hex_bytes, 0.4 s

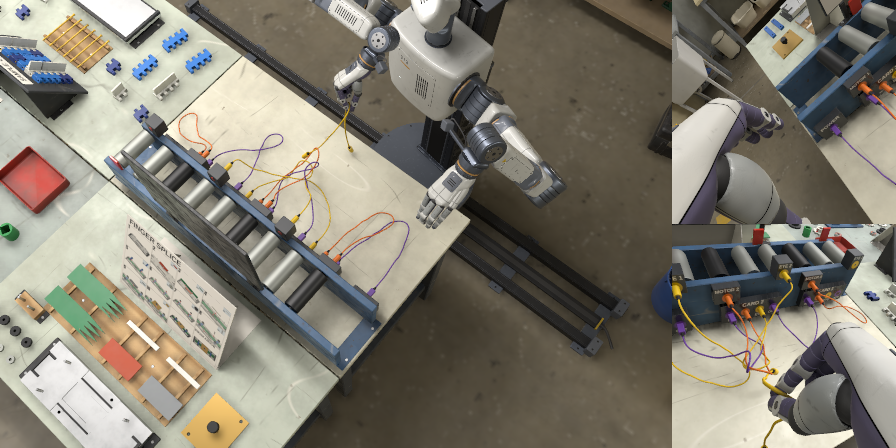R -13 1578 1006, 4 91 -41, -100 0 -9, 0, tips 14 41 124, 17 50 125, 7 45 63, -10 43 56, -22 42 51. L 206 1463 653, 0 100 0, 76 0 65, 96, tips 15 12 123, 21 -106 124, 4 -106 125, -13 -107 122, -28 -104 102. Base. Camera 1880, -3 93 38, 100 3 0

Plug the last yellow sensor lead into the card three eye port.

80081077281A8387CCFFF800800800800800800800800800800800800800800800800800800800800800000800800800800800800800800800800800800800800800800800800
